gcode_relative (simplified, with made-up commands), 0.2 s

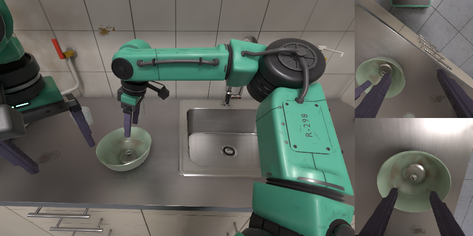R 506 -141 354, 17 18 -97, -73 69 0, 55. L 390 18 448, 17 2 -98, -10 99 0, 80. Camera 124 -52 657, 65 -47 -59, -59 -81 0

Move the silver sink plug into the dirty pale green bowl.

M2
